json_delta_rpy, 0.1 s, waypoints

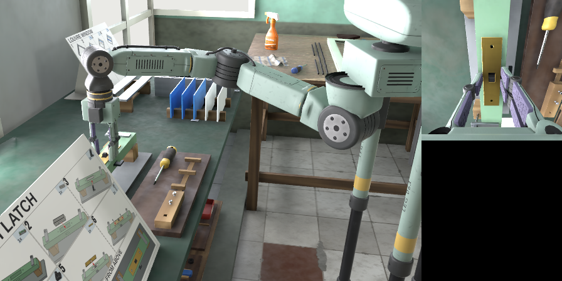R 834 -126 909, 1 -1 -100, -98 21 -2, 35. Base. Camera 599 956 1419, -4 -91 -41, -100 4 1

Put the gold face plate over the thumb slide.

{"arm": {"position": {"x": 0.2, "y": -0.3, "z": 0.6}, "grip": 0.38}, "base": {"forward": -0.1, "left": 0.6, "turn_left": 0.0}}
